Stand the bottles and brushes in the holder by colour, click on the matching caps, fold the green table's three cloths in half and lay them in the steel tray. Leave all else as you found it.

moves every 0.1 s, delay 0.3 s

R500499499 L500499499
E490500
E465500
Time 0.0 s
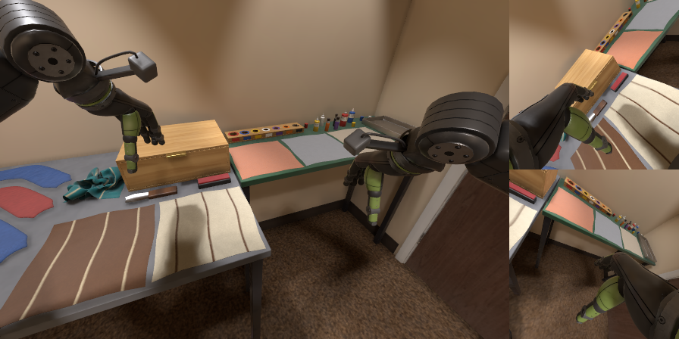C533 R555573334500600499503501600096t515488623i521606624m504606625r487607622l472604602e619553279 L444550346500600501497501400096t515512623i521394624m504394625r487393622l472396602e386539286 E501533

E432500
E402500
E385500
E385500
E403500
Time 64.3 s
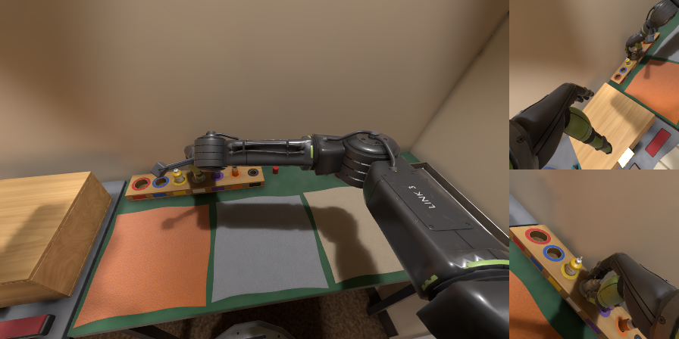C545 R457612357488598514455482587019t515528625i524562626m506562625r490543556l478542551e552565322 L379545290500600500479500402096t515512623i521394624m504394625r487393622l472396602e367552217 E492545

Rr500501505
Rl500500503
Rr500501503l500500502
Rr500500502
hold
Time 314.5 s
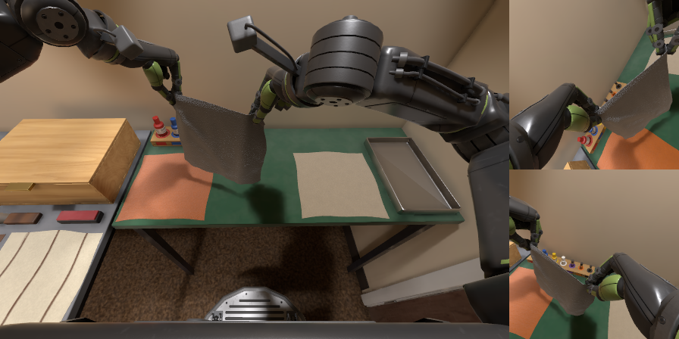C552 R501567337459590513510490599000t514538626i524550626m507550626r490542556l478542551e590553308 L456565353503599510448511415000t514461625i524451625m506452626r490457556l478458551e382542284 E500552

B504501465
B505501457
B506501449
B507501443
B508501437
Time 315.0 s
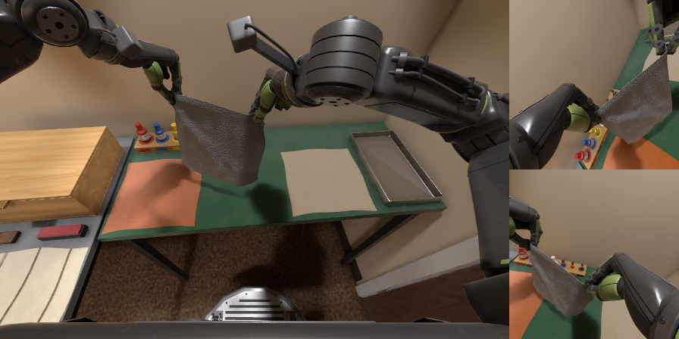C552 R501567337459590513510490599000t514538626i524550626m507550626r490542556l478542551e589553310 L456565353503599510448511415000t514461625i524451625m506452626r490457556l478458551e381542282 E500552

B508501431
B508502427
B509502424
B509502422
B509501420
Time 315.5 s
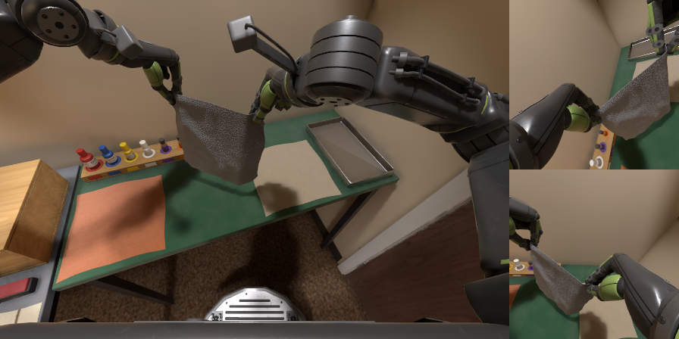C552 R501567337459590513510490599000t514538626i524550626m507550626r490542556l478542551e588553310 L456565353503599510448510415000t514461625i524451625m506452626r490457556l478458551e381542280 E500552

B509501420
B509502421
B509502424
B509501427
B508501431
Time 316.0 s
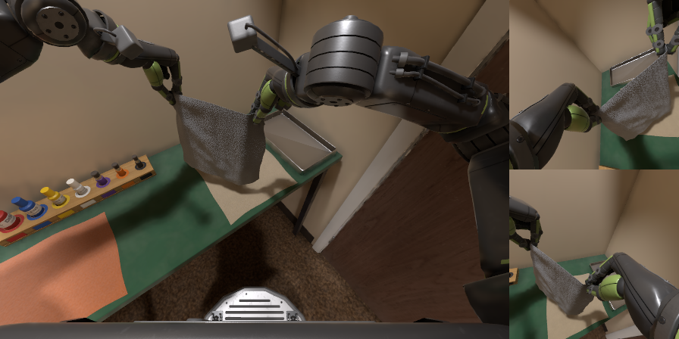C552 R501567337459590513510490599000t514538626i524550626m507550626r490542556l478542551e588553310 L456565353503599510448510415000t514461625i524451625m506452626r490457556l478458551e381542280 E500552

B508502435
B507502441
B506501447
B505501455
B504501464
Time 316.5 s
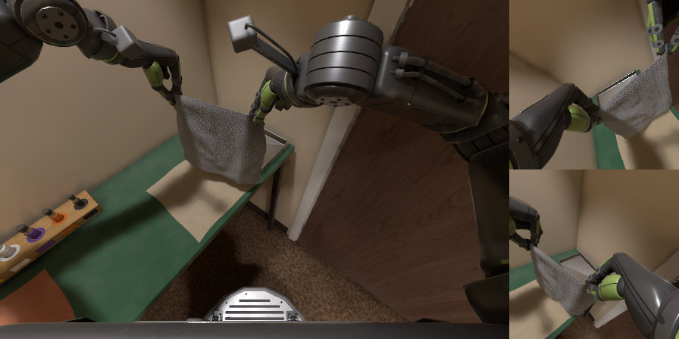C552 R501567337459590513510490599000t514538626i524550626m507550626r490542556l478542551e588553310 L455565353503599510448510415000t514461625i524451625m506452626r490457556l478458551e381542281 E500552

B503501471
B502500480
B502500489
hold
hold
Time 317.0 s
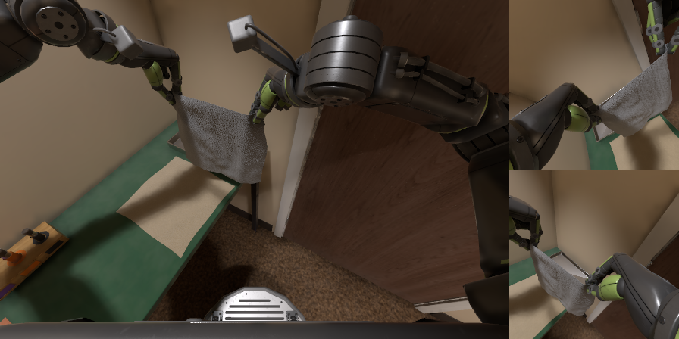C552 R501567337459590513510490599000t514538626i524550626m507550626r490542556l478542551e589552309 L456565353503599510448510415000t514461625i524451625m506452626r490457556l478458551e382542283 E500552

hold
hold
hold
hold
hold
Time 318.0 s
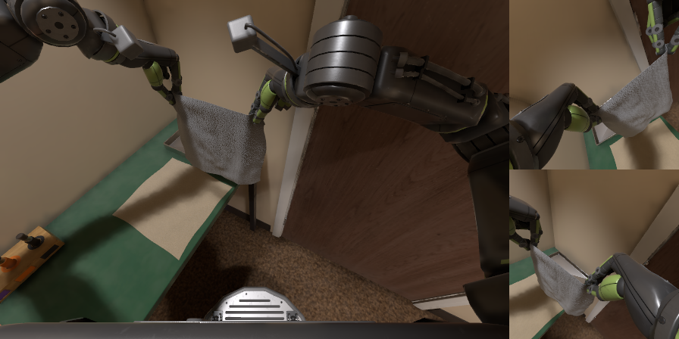C552 R501567337459590513510490599000t514538626i524550626m507550626r490542556l478542551e590553308 L455565353503599510448511415000t514461625i524451625m506452626r490457556l478458551e382542284 E500552

hold
hold
hold
hold
hold
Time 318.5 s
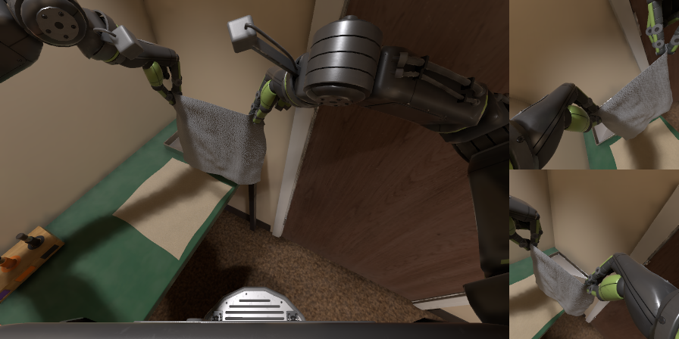C552 R501567337459590513510490599000t514538626i524550626m507550626r490542556l478542551e590553308 L456565353503599510448511415000t514461625i524451625m506452626r490457556l478458551e382542284 E500552

hold
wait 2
R498499501 L498499502
R494499505500501500500 L495500506500501500500
R491500508500502500500 L491501511500502500500
R488500509500503500500 L489501513500503500500
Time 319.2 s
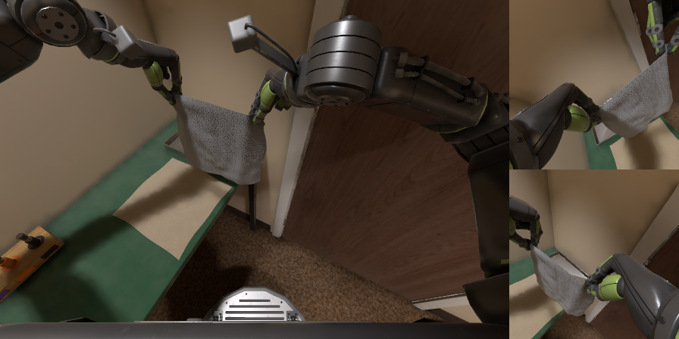C552 R501567337459590513510490599000t514538626i524550626m507550626r490542556l478542551e590553308 L456565353503599510448511415000t514461625i524451625m506452626r490457556l478458551e382542284 E500552

R488500510500503500500 L489501514500503500500
R488499510501502500500 L489501514500503500500
R488499510501502500500 L489500514500503500500
R489500510500503501500 L489500514501503500500
R489500510500503501500 L488501514501502500500
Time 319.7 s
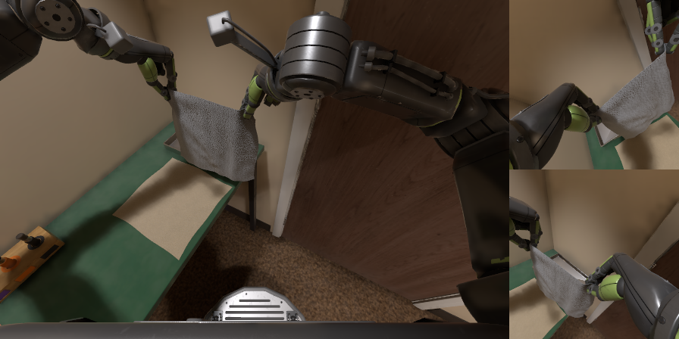C552 R495568342460591515514490599000t514538626i524550626m507550626r490542556l478542551e584552311 L451566359504599510445510417000t514461625i524451625m506452626r490457556l478458551e383543285 E500552

R488500510500503500500 L488501514500502500500
R488499511501503500500 L489501514500503501500
R489499510501502500500 L489501513500503501500
R489499510500502500500 L489500514500502500500
R488499510500503501500 L489500514501502500500
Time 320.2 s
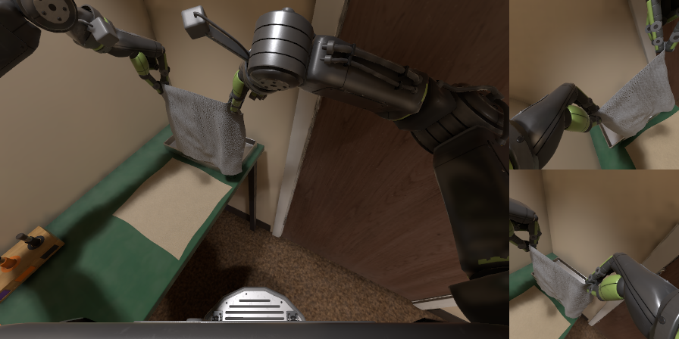C552 R488568348461591516519490598000t514538626i524550626m507550626r490542556l478542551e575552314 L444567368505599510441511420000t514461625i524451625m506452626r490457556l478458551e384545287 E500552

R488500510501503501500 L489501514501503500500
R489500510501502500500 L489501514500503500500
R490499509500502500500e486496502 L490501513500502500500
R492499507500502500500 L492500510500502500500
R494499505 L494499507
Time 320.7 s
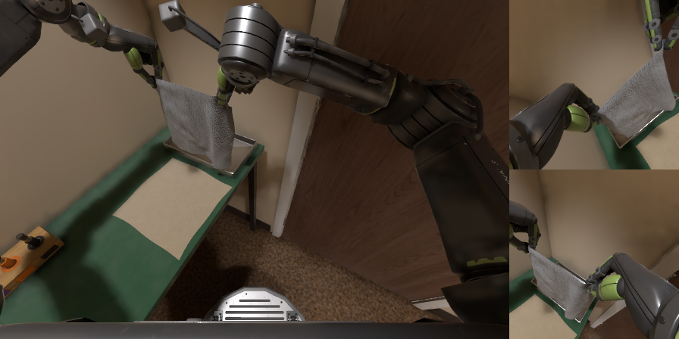C552 R481569355462590519524490597000t514538626i524550626m507550626r490542556l478542551e567551315 L437568376505599510436510424000t514461625i524451625m506452626r490457556l478458551e387546290 E500552

R497501503500501501500 L496501504500501501500
R499498501501501501500
R501498499
L501498499
hold
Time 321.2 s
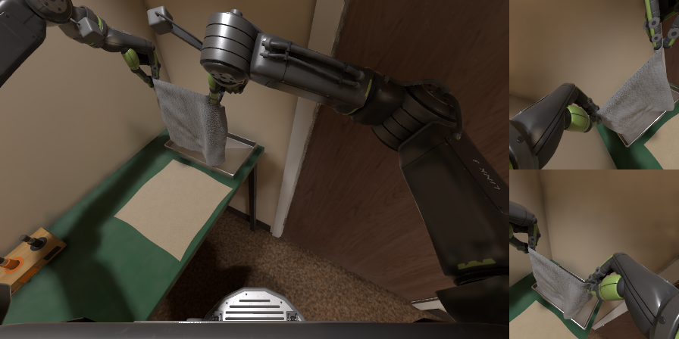C552 R476571359462591519526490596000t514538626i524550626m507550626r490542556l478542551e561552316 L432571382505599509434510426000t514461625i524451625m506452626r490457556l478458551e390548293 E500552

hold
hold
hold
hold
hold
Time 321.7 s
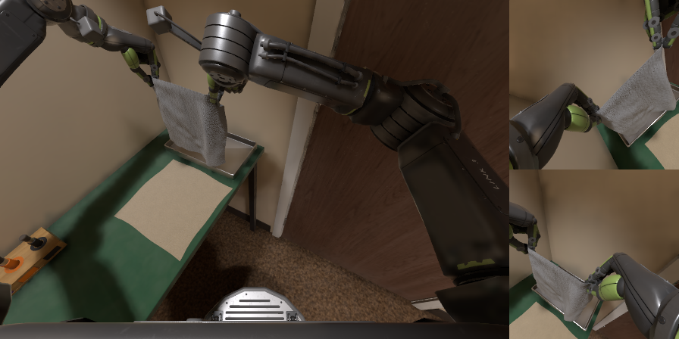C552 R476571359462590520527490596000t514538626i524550626m507550626r490542556l478542551e561552316 L432571382505599509434510426000t514461625i524451625m506452626r490457556l478458551e390547293 E500552

hold
hold
hold
hold
hold
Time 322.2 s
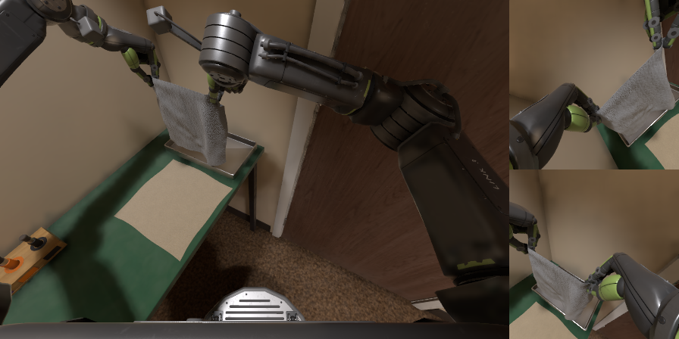C552 R476571359462590520527490596000t514538626i524550626m507550626r490542556l478542551e561552316 L432571382505599509434510426000t514461625i524451625m506452626r490457556l478458551e390547293 E500552

hold
hold
R502499499499500498500 L501499500
R502500500498500496500
R501500501498501495500 L502499501
R501500501498501494500 L502500501
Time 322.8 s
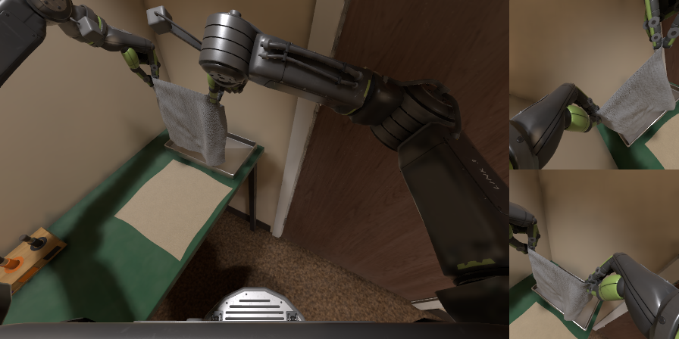C552 R476571359462590520527490596000t514538626i524550626m507550626r490542556l478542551e561552316 L432571382505599509434510426000t514461625i524451625m506452626r490457556l478458551e390547293 E500552

R502500501498501494500 L502500501
R502500501498501494500 L502499502499500500500
R502500501497500493500 L503499502
R502501502497500493500 L503499501
R502501501498501493500 L502500501500500501500
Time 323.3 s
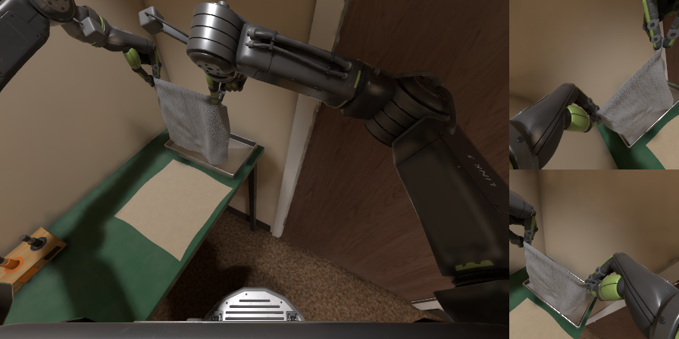C552 R476572360473595517527491596000t514538626i524550626m507550626r490542556l478542551e557549316 L433572383505600509434510426000t514461625i524451625m506452626r490457556l478458551e391548294 E500552

R502501501498501493500 L501500502
R502501502498501494500 L502499502
R502501502497501494500 L502499501499500500500
R502500501497501494500e491490498 L502499501
R501500500498500495500 L502499501
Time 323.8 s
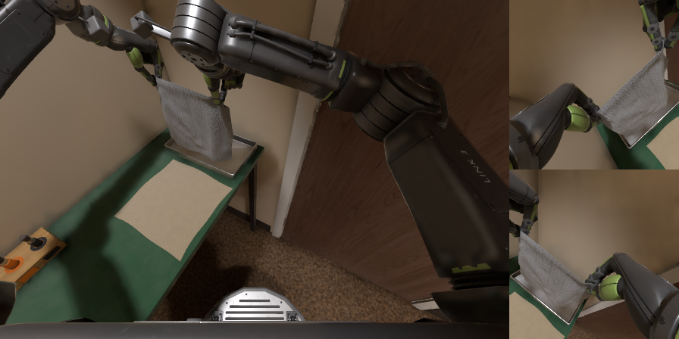C552 R477573361486598512527492596000t514538626i524550626m507550626r490542556l478542551e552546316 L433572385504600508434508425000t514461625i524451625m506452626r490457556l478458551e393547296 E500552

R502500500499500496500e495490498 L501499500500500501500
R502500500500500497500e497490498 L501499500
Re498495499
R501498499500500500500
hold
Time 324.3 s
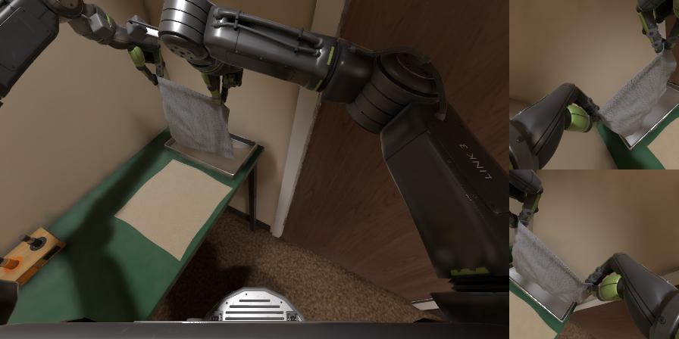C552 R478574362496600508527493596000t514538626i524550626m507550626r490542556l478542551e548541315 L434572386504600506434507425000t514461625i524451625m506452626r490457556l478458551e394547297 E500552

hold
R502499498
hold
hold
hold
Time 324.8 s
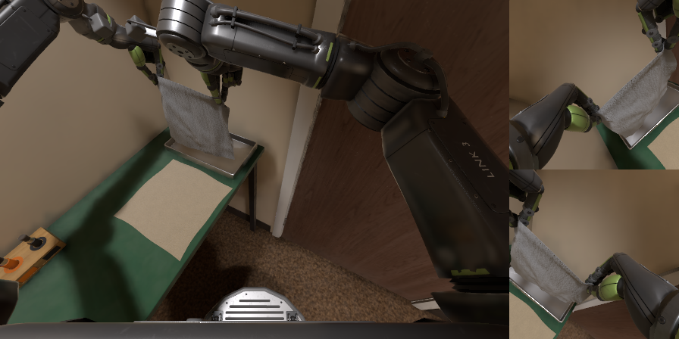C552 R478574362497600508527493596000t514538626i524550626m507550626r490542556l478542551e547540315 L434572386503600507434507425000t514461625i524451625m506452626r490457556l478458551e394547297 E500552

R502501497 L501501497
R503504495e503497500 L502504494
R503507493e504497500 L503507492
R504508491e506498500 L502508491
R503510490 L501508491500501500500
R501508491 L500508491
R499509491 L499509491
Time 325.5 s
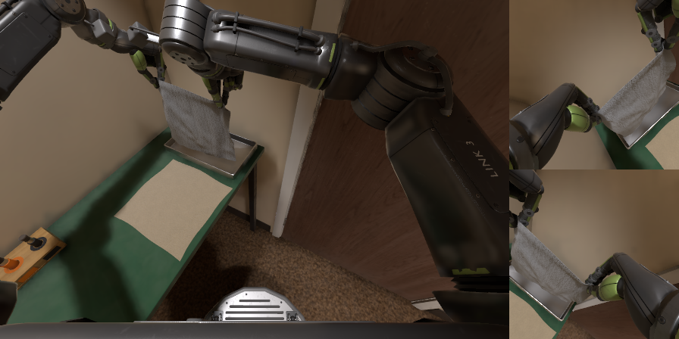C552 R478576361497600508527493596000t514538626i524550626m507550626r490542556l478542551e548539315 L435574384503600507434507425000t514461625i524451625m506452626r490457556l478458551e393548296 E500552

R498509492 L497509491
R500509496 L498509495
R503509501 L501509500
R505507505 L504508505
R507506508501500500500 L506506508501500500500
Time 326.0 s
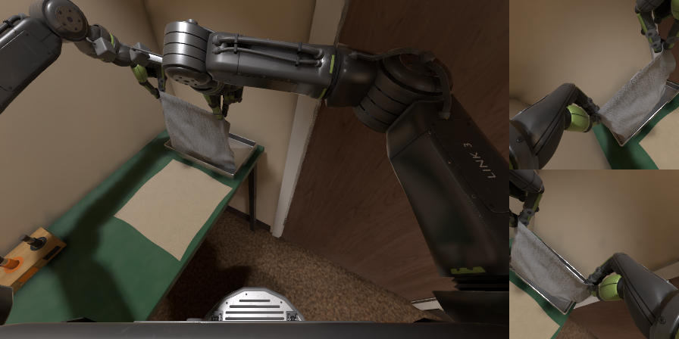C552 R478582357496600508527493596000t514538626i524550626m507550626r490542556l478542551e549541315 L434580380503600507433507426000t514461625i524451625m506452626r490457556l478458551e389551292 E500552

R507506509502500499500 L506506508
R506506508 L505506508502500499500
R506506508 L505506507
R506507508502500500500 L505507507
R506507507 L505507507502500500500
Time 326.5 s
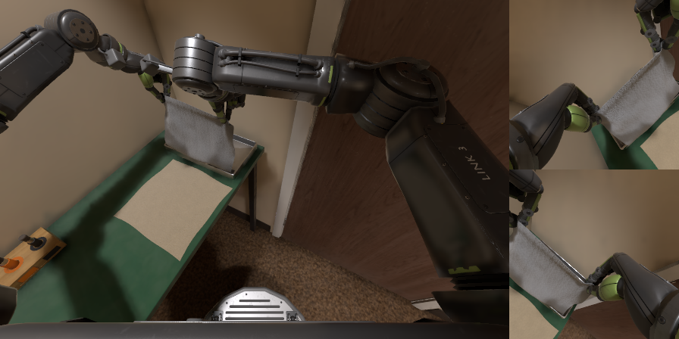C552 R479586360497600509527492596000t514538626i524550626m507550626r490542556l478542551e550544316 L436584383504600507433508426000t514461625i524451625m506452626r490457556l478458551e391553294 E500552

R507507507502500499500 L506507507502500499500
R507507508 L505507507502500499500
R506507508501500499500 L505507507
R506507508502500499500 L505508507501500500500
R506508507 L505508507502500499500
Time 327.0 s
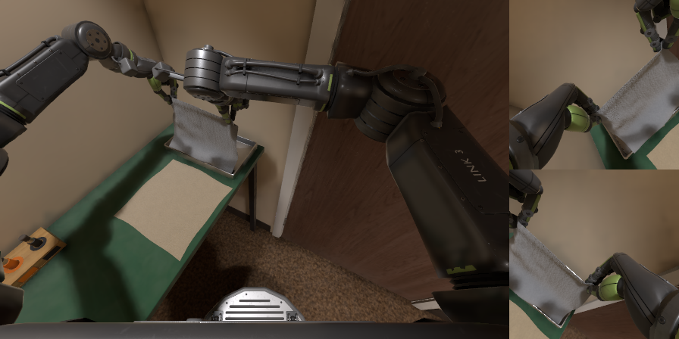C552 R482591364498599512527489596000t514538626i524550626m507550626r490542556l478542551e552546316 L438589388505599510433511426000t514461625i524451625m506452626r490457556l478458551e393556297 E500552

R506508507502500500500 L505507507e506503503
R506508507502500499500 L505507507502500500500e507501505
R506508507 L505507507502500500500
R506508508502500500500 L504508506502500499500
R506507508502500499500 L505507507
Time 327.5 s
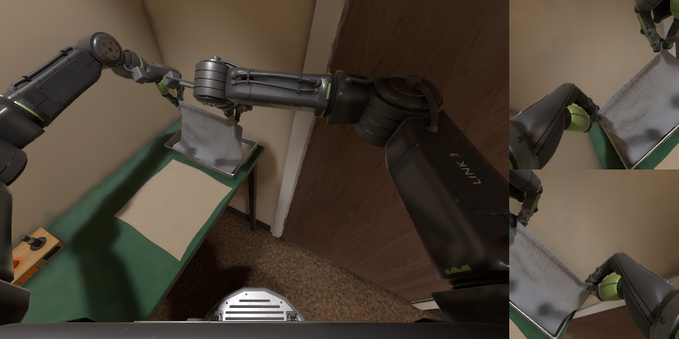C552 R484596369500599514527486595000t514538626i524550626m507550626r490542556l478542551e553549316 L441594393507599512434514426000t514461625i524451625m506452626r490457556l478458551e397558299 E500552

R506507507502500499500 L505508507501500499500
R506506506 L505506506502500499500
R505505505501500500500 L504505504
R504504504501500500500 L503504503501500500500
R503503503 L502502502
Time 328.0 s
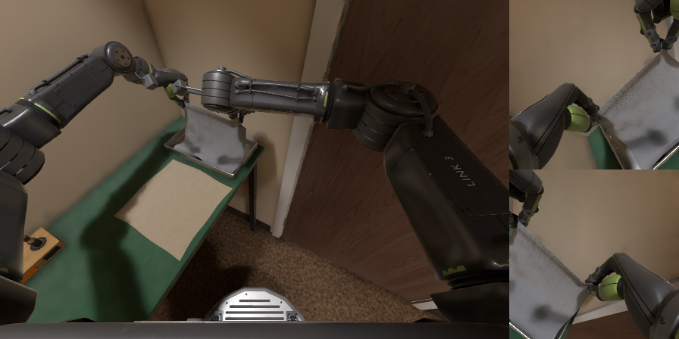C552 R487601374501599517526483595000t514538626i524550626m507550626r490542556l478542551e553552316 L443599397508599515434517427000t514461625i524451625m506452626r490457556l478458551e401561302 E500552

hold
hold
R502498499
hold
hold
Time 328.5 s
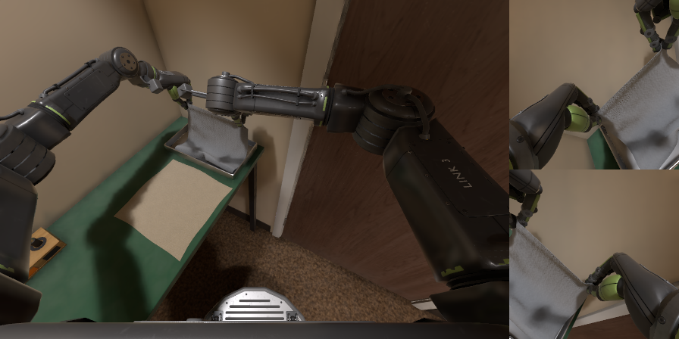C552 R488603376501598518526482595000t514538626i524550626m507550626r490542556l478542551e554553316 L444602399509598516434518427000t514461625i524451625m506452626r490457556l478458551e402562303 E500552

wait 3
R501496498 L500496498
R500493497 L499493498
R499490496499500500500 L498489497499500501500
R498488496 L497487496
R498487496499500501500 L497487496499500501500
R497487496498500501500 L497486496499500501500
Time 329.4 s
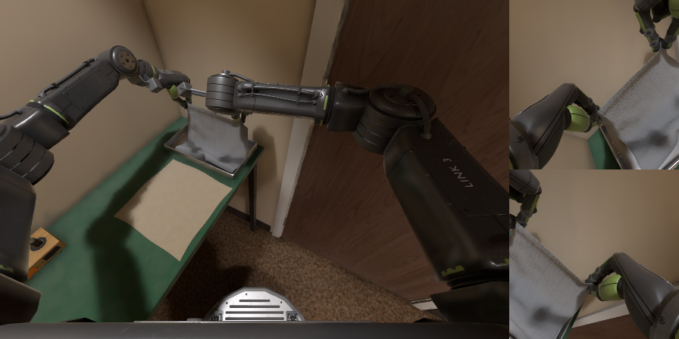C552 R488602376501598518526482595000t514538626i524550626m507550626r490542556l478542551e554553316 L444600399509598517434518427000t514461625i524451625m506452626r490457556l478458551e402562302 E500552

R498486496 L497486496498500501500
R498486496499500501500 L496487496
R497488495498500501500 L497487495499500501500
R497489494 L497487493499500502500
R497488492499500501500 L496489492498500502500
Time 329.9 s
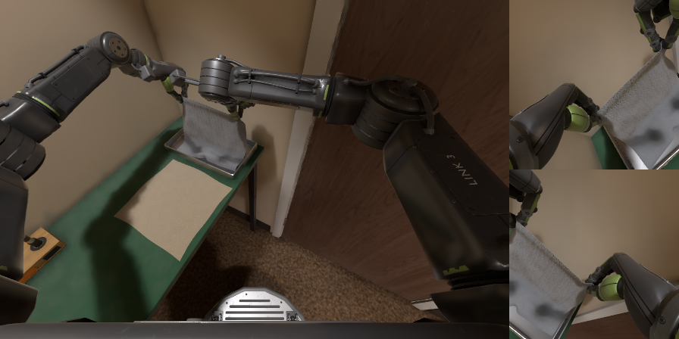C552 R486596374501599516527485595000t514538626i524550626m507550626r490542556l478542551e552550316 L442594398507599514434515427000t514461625i524451625m506452626r490457556l478458551e401558302 E500552

R498489491499499501500 L497489492
R499491493499500501500 L498490492499500501500
R499492494499500501500 L498491493499500501500
R499493494499500500500 L498493494498500500500
R500495496499500500500 L499495496
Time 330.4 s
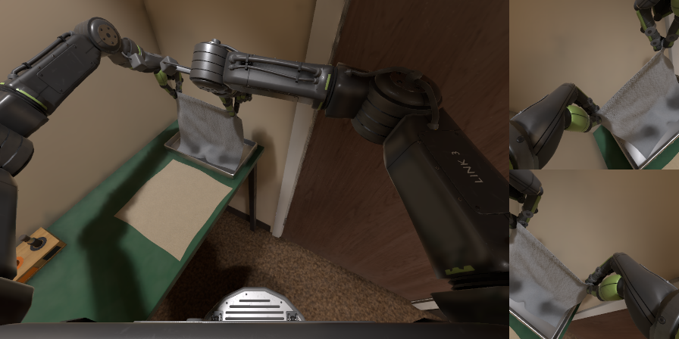C552 R483590371499599513527488596000t514538626i524550626m507550626r490542556l478542551e551547316 L440588395505599512434512426000t514461625i524451625m506452626r490457556l478458551e400555301 E500552

R501497498
L500498498
L501498498
hold
hold
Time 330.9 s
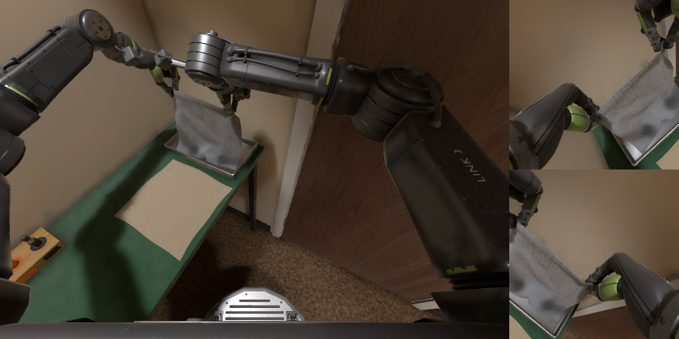C552 R482587369498599511527489596000t514538626i524550626m507550626r490542556l478542551e551546316 L439586393505599510434511426000t514461625i524451625m506452626r490457556l478458551e398554300 E500552

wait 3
R502501500 L502500501
R503504502501500499500 L503503504501500500500
R505507505502500499500 L505505506502500500500
R506509507502500499500 L506506508
R506510507502500499500 L506507509501500499500
R506509507502500499500 L506508509502500499500
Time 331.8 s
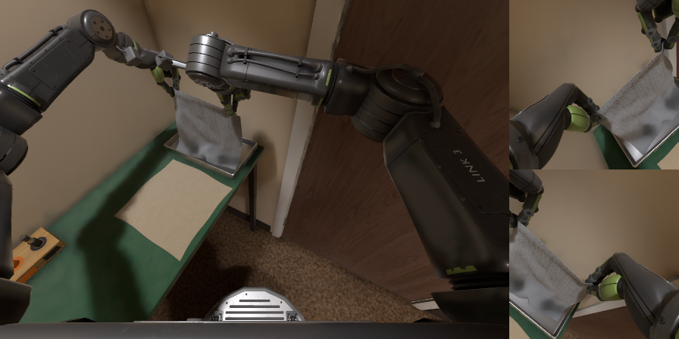C552 R483588370499599512527489596000t514538626i524550626m507550626r490542556l478542551e551546316 L439586394505599510434511426000t514461625i524451625m506452626r490457556l478458551e399554301 E500552

R505509506502500499500 L506507508
R505510505503500499500 L506507507502501499500
R506511505503500499500 L505509506503501499500e507503504
R506511505503500498500 L504510505504500499500e504505503
R505510506504500498500 L503510504504499498500
